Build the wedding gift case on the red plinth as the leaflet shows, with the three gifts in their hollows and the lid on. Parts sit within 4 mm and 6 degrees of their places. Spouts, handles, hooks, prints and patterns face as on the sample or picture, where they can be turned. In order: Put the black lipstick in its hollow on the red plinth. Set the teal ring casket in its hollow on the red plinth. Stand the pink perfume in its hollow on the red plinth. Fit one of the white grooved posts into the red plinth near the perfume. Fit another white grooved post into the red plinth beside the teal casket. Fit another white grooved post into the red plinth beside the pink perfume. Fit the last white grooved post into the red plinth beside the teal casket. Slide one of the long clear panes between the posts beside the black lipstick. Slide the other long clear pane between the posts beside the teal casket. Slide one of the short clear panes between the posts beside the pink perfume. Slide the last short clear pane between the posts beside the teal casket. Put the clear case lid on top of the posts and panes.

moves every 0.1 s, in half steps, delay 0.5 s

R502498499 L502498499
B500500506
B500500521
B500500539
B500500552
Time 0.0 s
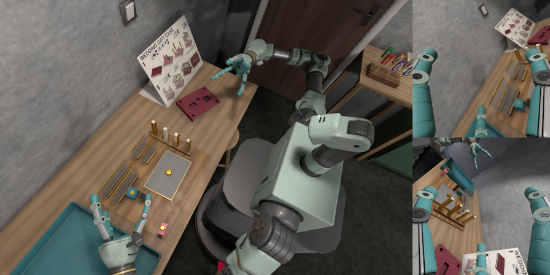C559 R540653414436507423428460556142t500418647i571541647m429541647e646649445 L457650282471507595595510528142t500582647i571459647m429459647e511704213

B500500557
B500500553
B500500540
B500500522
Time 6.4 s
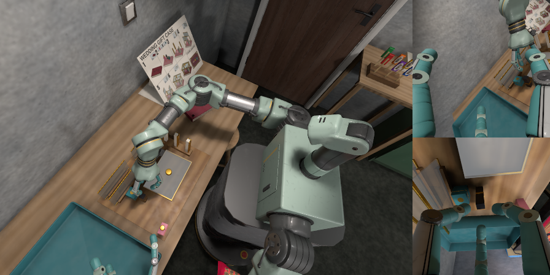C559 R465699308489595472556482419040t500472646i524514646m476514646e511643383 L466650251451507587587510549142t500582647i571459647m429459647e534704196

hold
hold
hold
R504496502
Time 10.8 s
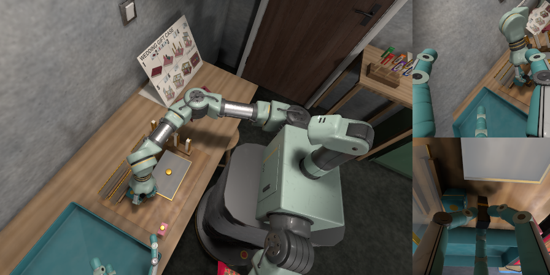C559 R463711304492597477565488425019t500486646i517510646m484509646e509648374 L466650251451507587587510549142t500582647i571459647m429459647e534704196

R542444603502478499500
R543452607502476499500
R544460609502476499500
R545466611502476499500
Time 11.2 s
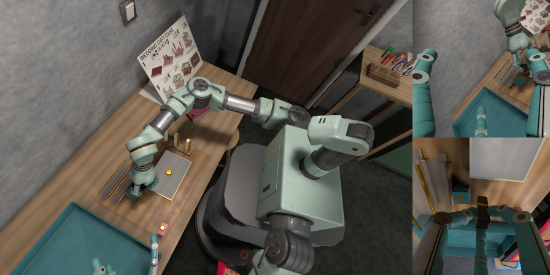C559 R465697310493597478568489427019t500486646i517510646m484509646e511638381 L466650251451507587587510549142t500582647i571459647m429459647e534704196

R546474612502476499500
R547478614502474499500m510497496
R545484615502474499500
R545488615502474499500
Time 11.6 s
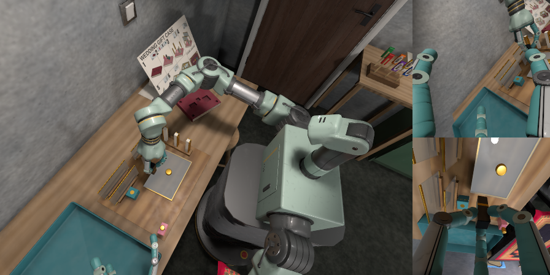C559 R472685329496597478577489438019t500486646i517510646m484509646e518631398 L466650252451507587587510549142t500582647i571459647m429459647e534704196

R545492615502476499500
R547494614502476499500
R547498614502474499500
R547502614502474499500
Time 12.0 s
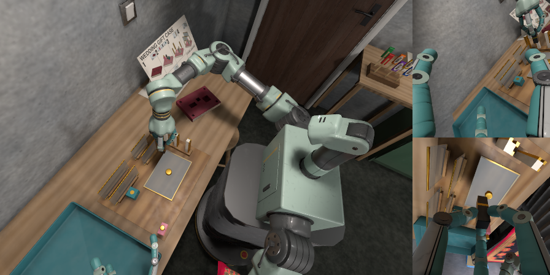C559 R480680349499598478586490451019t500486646i517510646m484509646e528627414 L466650252451507587587510549142t500582647i571459647m429459647e534704196

R545508615499474498500
R544510613499474498500
R544516613499474498500
R546518612500474500500
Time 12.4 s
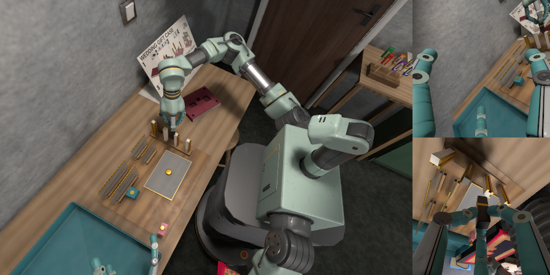C559 R488679371503598479593490465019t500486646i517510646m484509646e541626428 L466650252451507587587510549142t500582647i571459647m429459647e534704196

R546522612500476500500
R545526611500476500500
R544534609499476498500i489494494
R543540607499476498500
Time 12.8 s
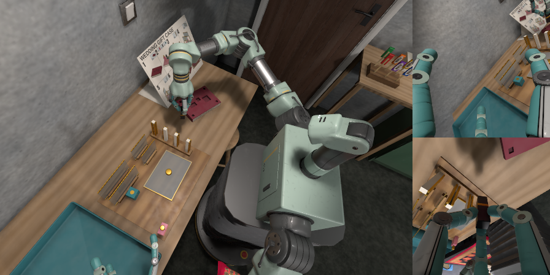C559 R496680392507598480598489481019t500486646i517510646m484509646e554627438 L466650252451507587587510549142t500582647i571459647m429459647e534704196

R541548604499476498500
R539554598500478500500
R532564581500480500500
R526568564500484500500
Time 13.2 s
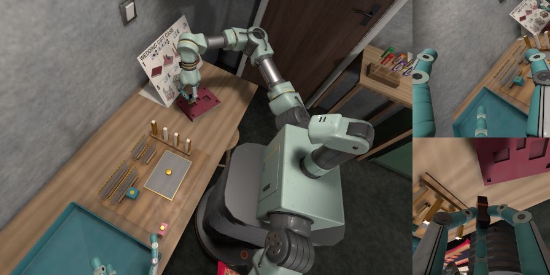C559 R505685413511597480599488497019t500486646i517510646m484509646e566629445 L466650252451507587587510549142t500582647i571459647m429459647e534704196

R517560536
R508544518
R504524502
R502508499
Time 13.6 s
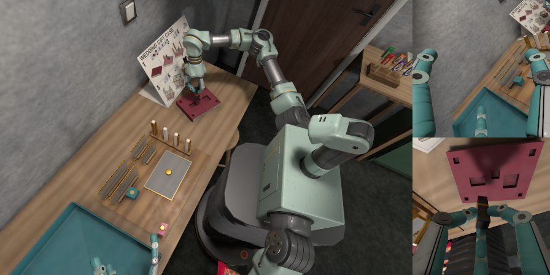C559 R512694433514597481599488512019t500486646i517510646m484509646e574633448 L466650252451507587587510549142t500582647i571459647m429459647e534704196

hold
hold
hold
hold
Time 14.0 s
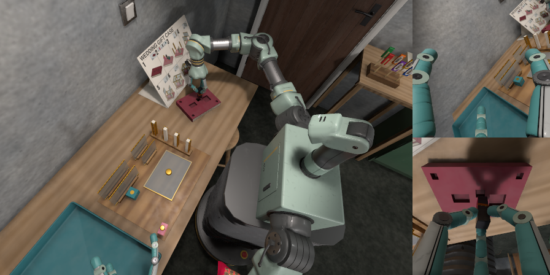C559 R515705442516597482597488519019t500486646i517510646m484509646e576638449 L466650252451507587587510549142t500582647i571459647m429459647e534704196

R501496497
hold
hold
R501498497
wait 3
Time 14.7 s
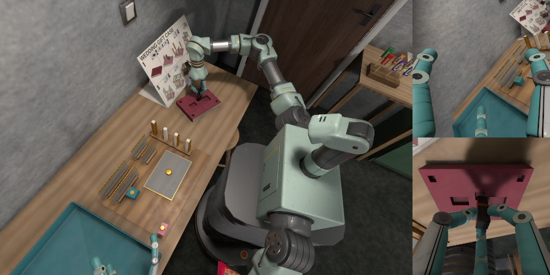C559 R515707442516597482597488519019t500486646i517510646m484509646e576639450 L466650252451507587587510549142t500582647i571459647m429459647e534704196

R502498499500496500500
R502498499501492502500
R501498497501490502500
R501498497501490502500
R501498497503490501500
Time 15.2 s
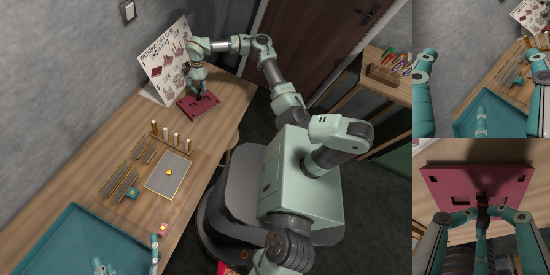C559 R515707442516597482597488519019t500486646i517510646m484509646e576639449 L466650252451507587587510549142t500582647i571459647m429459647e534704196

R501498497503490501500
R501498497503488501500
R502498499501490502500e494490497
R502498499502490503500
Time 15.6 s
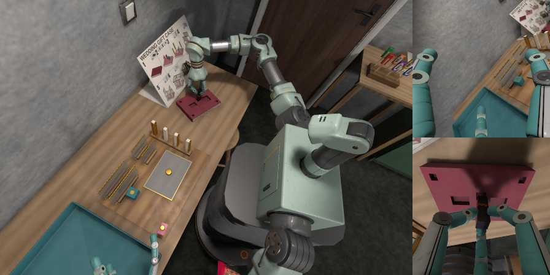C559 R515707441516597483597488523019t500486646i517510646m484509646e576639449 L466650252451507587587510549142t500582647i571459647m429459647e534704196

R501496497502490503500
R501498497503490501500i488494494m510498496
R501498497503490501500
hold
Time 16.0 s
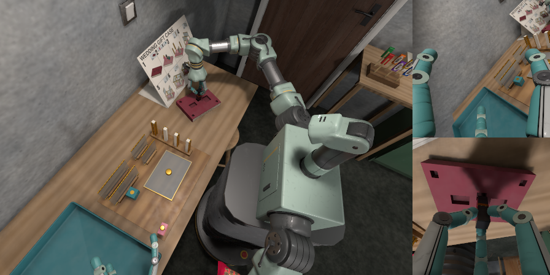C559 R515707441517598486595488530019t500486646i517510646m484509646e575638449 L466650252451507587587510549142t500582647i571459647m429459647e534704196

hold
hold
R502500499
R502504499501502502500
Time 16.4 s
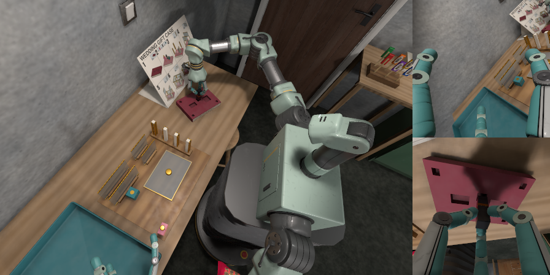C559 R515707441516598488593489536019t500486646i517510646m484509646e575637449 L466650252451507587587510549142t500582647i571459647m429459647e534704196

R502508499
R503510501
R503510501
R502512499
R502512499
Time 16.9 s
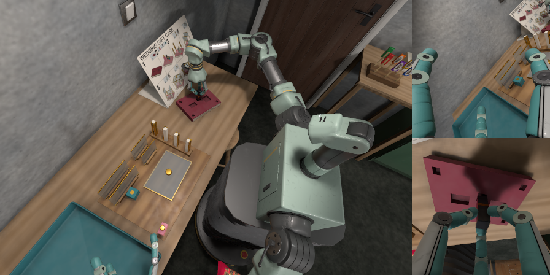C559 R514708441516598489592489537019t500486646i517510646m484509646e575637449 L466650252451507587587510549142t500582647i571459647m429459647e534704196

R502512499
hold
hold
R502498499
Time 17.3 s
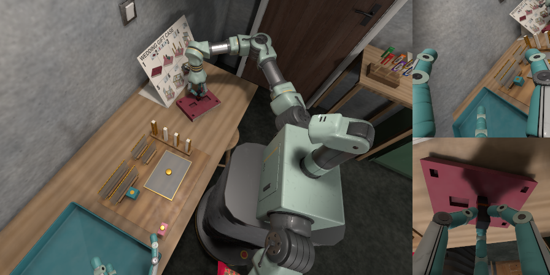C559 R514710441516598489592489537019t500486646i517510646m484509646e575638449 L466650252451507587587510549142t500582647i571459647m429459647e534704196

hold
hold
Rt500503498i494497497m505499498
Rt500499500i499500500m501500500
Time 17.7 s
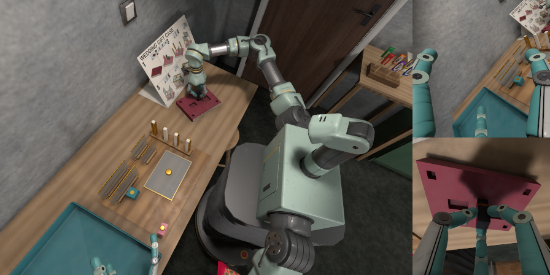C559 R514712441515598489592489537019t500486646i517510646m484509646e574639449 L466650252451507587587510549142t500582647i571459647m429459647e534704196

Rt500498500i501501500m499501500
Rt500497500i502501500m498501500
Rt500496500i503502500m497502500
Rt500492500i505503500m494503500
Rt500492500i504502500m495503500
Ri501500500m498501500
Rt500497501m499500501
hold
R502488499
R502470499
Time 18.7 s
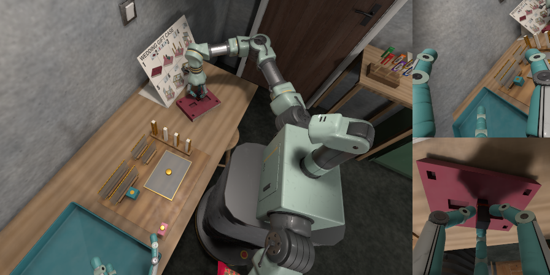C559 R514712441516598489592489537028t500480646i521513646m481511646e574639449 L466650252451507587587510549142t500582647i571459647m429459647e534704196

R499446491
R492424479
R481418456502498503500
R469424428503494505500
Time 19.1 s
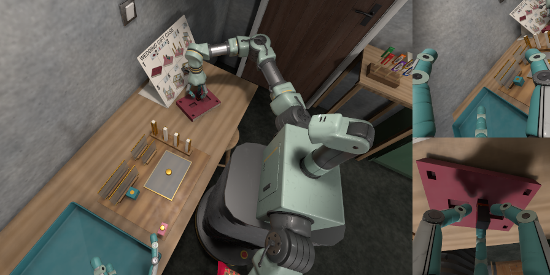C559 R514712441516598489592489537036t500474647i522513646m477513647e574639449 L466650252451507587587510549142t500582647i571459647m429459647e534704196

R460442405503494505500t500492500i507504501m493504500
R454456395501494506500t500489500i510506501m490506500
R452468391501494506500
R454476390501492506500i506503500
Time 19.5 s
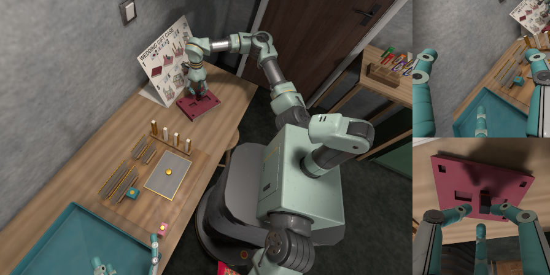C559 R513702439515598489593490537035t500474647i522513646m477513647e575636449 L466650252451507587587510549142t500582647i571459647m429459647e534704196

R453480389502492508500
R453486389502494508500
R452490387502494508500
R452494387502494508500
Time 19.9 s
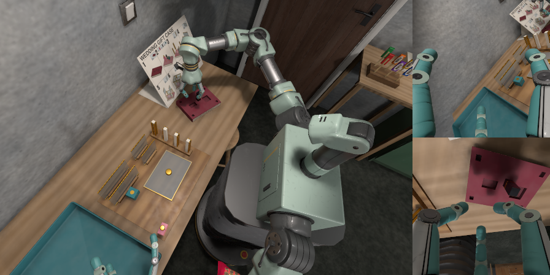C559 R505692422512599492591493540051t500466647i528517647m471517647e568630445 L466650252451507587587510549142t500582647i571459647m429459647e534704196

R450498388502492508500
R451502390502492508500
R451504390502492508500
R453504389502494508500
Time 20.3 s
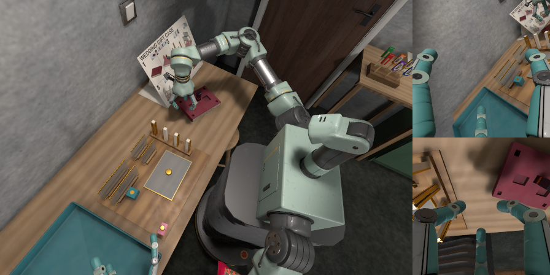C559 R496689401508600494590495544058t500463647i532519647m468519647e555627439 L466650252451507587587510549142t500582647i571459647m429459647e534704196

R453508389504494507500
R452510391504494507500
R452514391502492508500
R452514391502492508500
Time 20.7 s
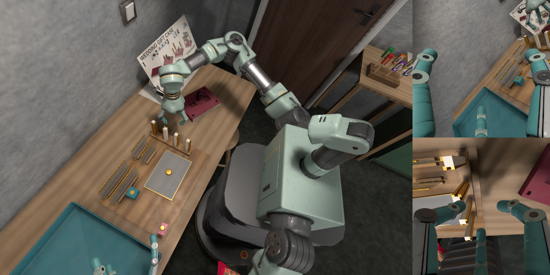C559 R486689380503600497588499548058t500463647i532519647m468519647e541626428 L466650252451507587587510549142t500582647i571459647m429459647e534704196

R452516391502492508500
R455520392504494507500
R453522393504494507500
R453526393502494508500
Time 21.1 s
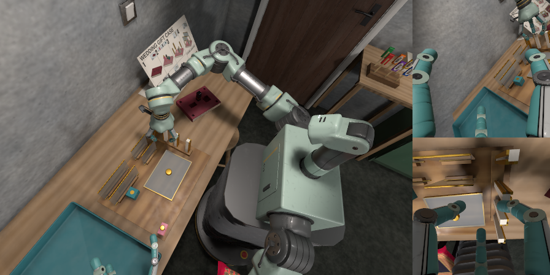C559 R477691359500600500586500552058t500463647i532519647m468519647e527627412 L466650251451507587587510549142t500582647i571459647m429459647e534704196

R454530395502492508500
R455534396502492508500
R458536402504494507500
R462542413504494507500
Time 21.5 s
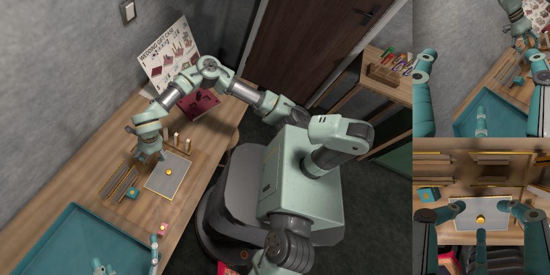C559 R467695339496600502583503556058t500463647i532519647m467519647e517629394 L466650251451507587587510549142t500582647i571459647m429459647e534704196

R473544435
R485542463500498504500
R495528487
R502514499
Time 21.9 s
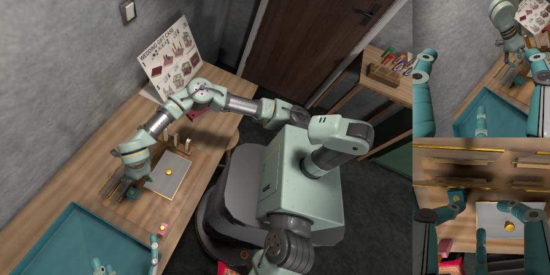C559 R458701319492600503580505560058t500463647i532519647m467519647e510633372 L466650251451507587587510549142t500582647i571459647m429459647e534704196

hold
hold
R503496501
hold
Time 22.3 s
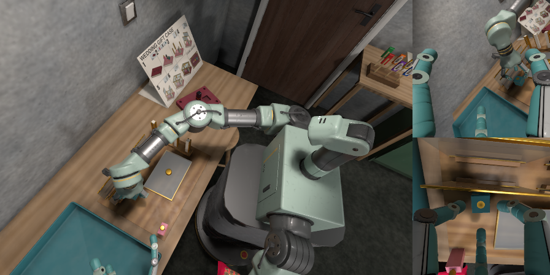C559 R452710307489599505579505562058t500463647i532519647m467519647e509641354 L466650251451507587587510549142t500582647i571459647m429459647e534704196

hold
R505508504
R506520506500498500500
R506530506
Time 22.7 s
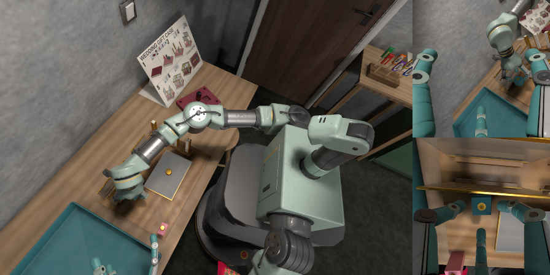C559 R452711307489599505579506561058t500463647i532519647m467519647e509642354 L466650252451507587587510549142t500582647i571459647m429459647e534704196

R504530502
R504528502
R503524501
R504514502
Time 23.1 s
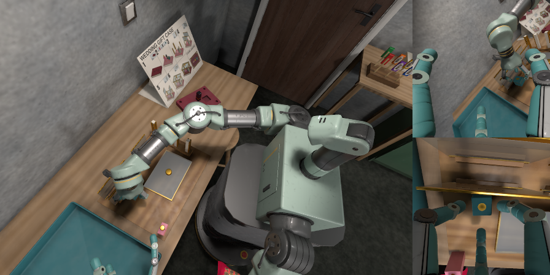C559 R452712307489599505579506562058t500463647i532519647m467519647e509642354 L466650251451507587587510549142t500582647i571459647m429459647e534704196

hold
hold
Rt500505500i496498500m504498500
Rt500506500i495497500m505497500
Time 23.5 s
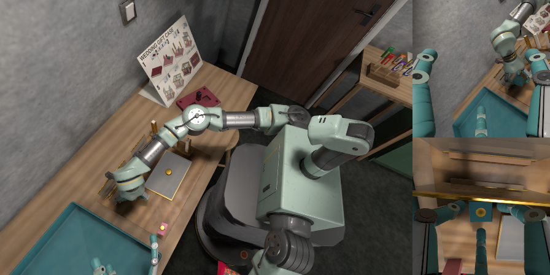C559 R453718307489599505578506562058t500463647i532519647m467519647e509646354 L466650251451507587587510549142t500582647i571459647m429459647e534704196

Rt500506500
Rt500506500i495497500m505497500
Rt500506500i495497500m505497500
Rt500506500i495497500m505497500
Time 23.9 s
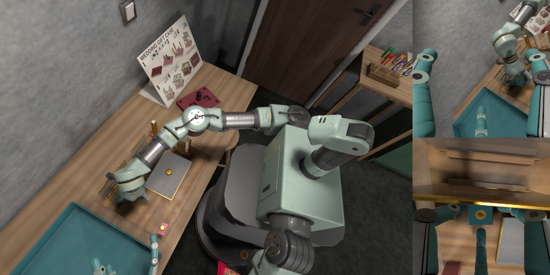C559 R453719308489599505578506562058t500463647i532519647m468519647e509648354 L466650251451507587587510549142t500582647i571459647m429459647e534704196

Rt500500499i500500499m505497500
R503498501m505497500
Ri500499499m505497500
Rm505497500
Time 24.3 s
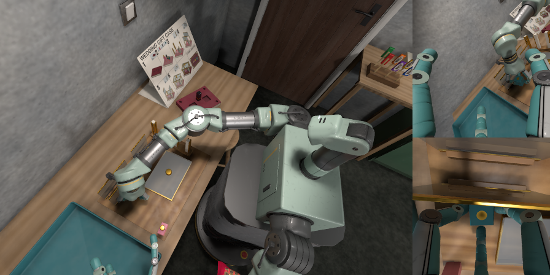C559 R453719307489599505578506562045t500471647i527516647m473515647e509648354 L466650251451507587587510549142t500582647i571459647m429459647e534704196

Ri500499500m505497500
Rm505497500
Rm505497499
Rt500502499i496498499m503498498
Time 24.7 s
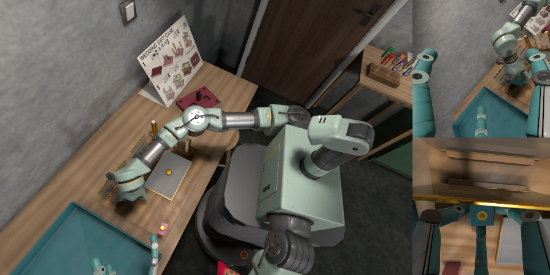C559 R453719307489599505578506562040t500471647i527516647m479512647e509648354 L466650251451507587587510549142t500582647i571459647m429459647e534704196

Rt500506498i491495497m506497496
hold
Rt500506498i492495497
hold
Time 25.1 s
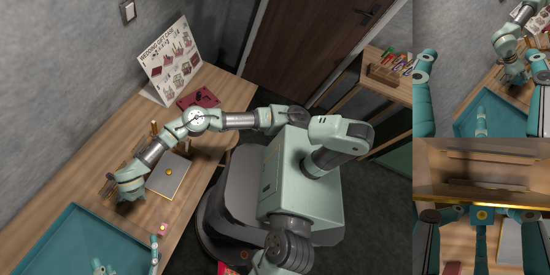C559 R453719307489599505578506562037t500471646i527516647m484509647e509648354 L466650251451507587587510549142t500582647i571459647m429459647e534704196

Ri493494497
Rm505497498
Rt500506499
hold
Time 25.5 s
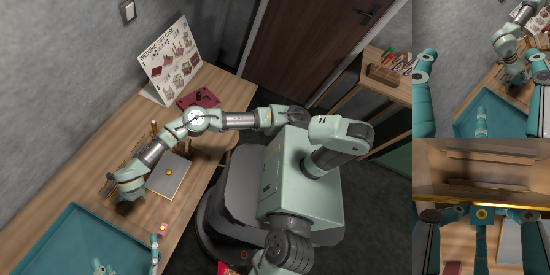C559 R453719307489599505578506562033t500472646i525515646m486508646e509648354 L466650251451507587587510549142t500582647i571459647m429459647e534704196

Ri493494497
hold
R505496504
R506496506
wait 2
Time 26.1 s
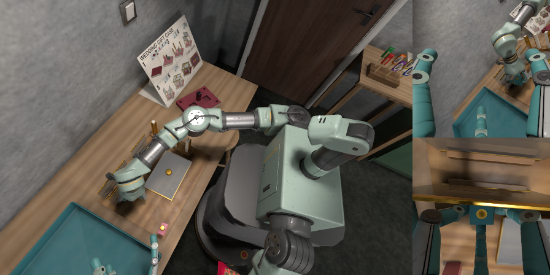C559 R453719307489599505578506562033t500472646i525515646m486508646e509648354 L466650251451507587587510549142t500582647i571459647m429459647e534704196

Rt500507498i493493498m505498498
hold
hold
R504478502
R505456504
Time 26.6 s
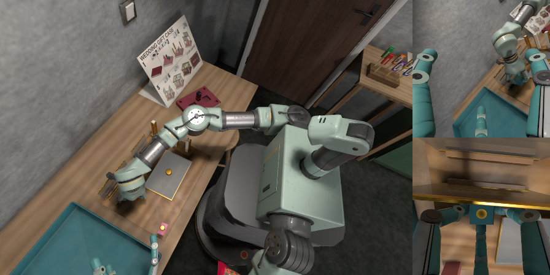C559 R453719308489599505578506562033t500472646i525515646m486508646e509648354 L466650251451507587587510549142t500582647i571459647m429459647e534704196

R510426517500498500500i492492496
R519410533500494500500
R534408557500488500500
R546416577500484500500i493493497m503498499
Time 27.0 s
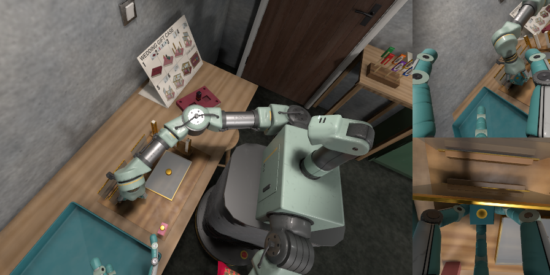C559 R453719308489599505578506562033t500472646i526515647m486508646e509647354 L466650251451507587587510549142t500582647i571459647m429459647e534704196

R553430594499480498500
R558442603499478498500
R560454606501476497500t500508497i491492496m505497498
R561458608501476497500t500509497i490491496m507496497
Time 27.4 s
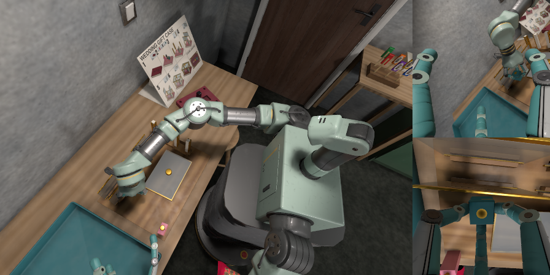C559 R454708310489599505577506563033t500472647i525514646m486508646e509639359 L466650251451507587587510549142t500582647i571459647m429459647e534704196

R561464608501476497500
R562468609499476498500t500509496m506497497
R562472609499476498500
R563474611501476497500
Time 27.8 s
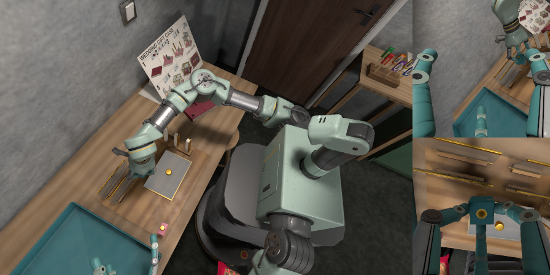C559 R463695326488599503569506572033t500472647i525514646m486508646e513628380 L466650252451507587587510549142t500582647i571459647m429459647e534704196

R563476611502476499500
R563478611502476499500
R563480611499476498500
R563482611499476498500
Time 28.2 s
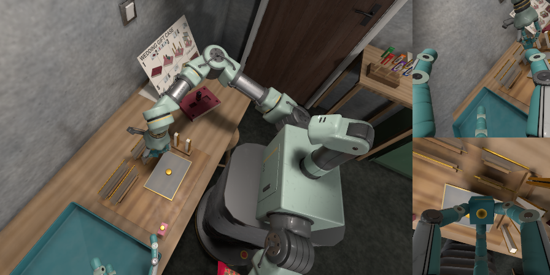C559 R474688346488599501557506582032t500472646i525514646m486508646e522622402 L466650251451507587587510549142t500582647i571459647m429459647e534704196

R563486611499476498500m504497498
R562486612500476500500
R562490612500476500500
R563492611500476500500
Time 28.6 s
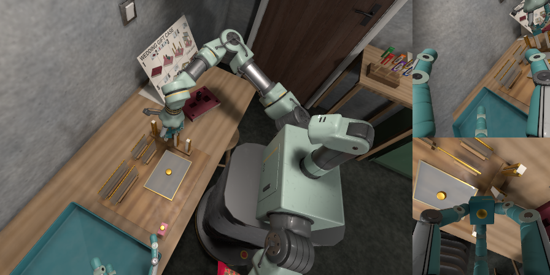C559 R485684367489599500543505590032t500473646i526514646m487508646e537619421 L466650252451507587587510549142t500582647i571459647m429459647e534704196

R565496613502476499500
R563498611502474499500
R562502612500474500500
R563506611500474500500
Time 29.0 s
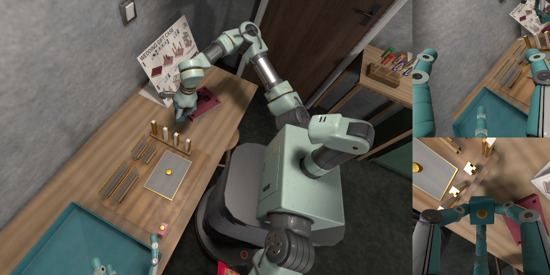C559 R497682387489599497528506596032t500473646i526514646m486508646e555620436 L466650252451507587587510549142t500582647i571459647m429459647e534704196

R562514609501476502500
R561524608501476502500i490490495m504497498
R558540603501478502500
R553556594500478500500t500507498i491491496m502498499
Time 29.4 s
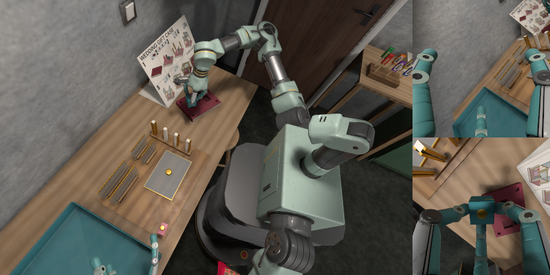C559 R508681408490599495513506599032t500473646i525514646m486508646e575624446 L466650252451507587587510549142t500582647i571459647m429459647e534704196

R542578575502482499500t500505498i494493497m502499499
R530594554502488499500t500506498i493493497
R519594528502494499500
R509582511501496502500t500507498
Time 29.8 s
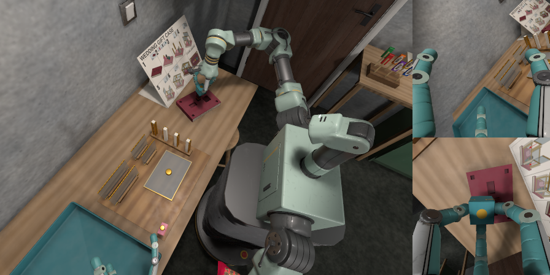C559 R519684429490599493497506600032t500473646i526514646m486508646e593632452 L466650252451507587587510549142t500582647i571459647m429459647e534704196

R504564502t500508497i492492496m503498498
R502546499t500507498i493493497m502499499
R502524499
R502508499
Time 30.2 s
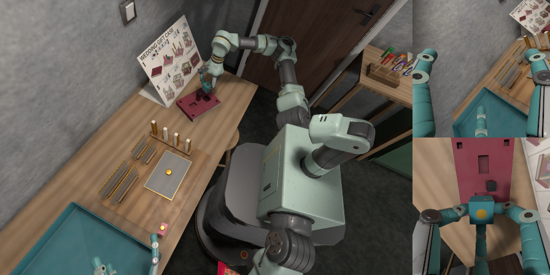C559 R528698444491599492486507599033t500472646i525514646m486508646e603641453 L466650252451507587587510549142t500582647i571459647m429459647e534704196

hold
hold
hold
hold
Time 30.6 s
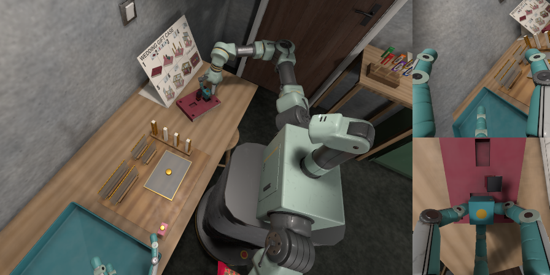C559 R529711446491599492484506598033t500472646i525514646m486508646e604644453 L466650252451507587587510549142t500582647i571459647m429459647e534704196

R501496497
R500496496
hold
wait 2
R503500498498500501500
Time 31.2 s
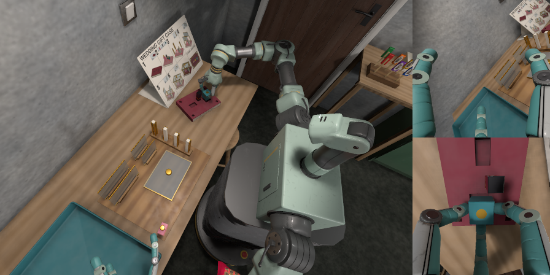C559 R529713446490599492484506599033t500472646i525514646m486508646e604645453 L466650252451507587587510549142t500582647i571459647m429459647e534704196

R503504498497498502500
R505506497497498502500
R505506497497498502500
R505506497
R503508498
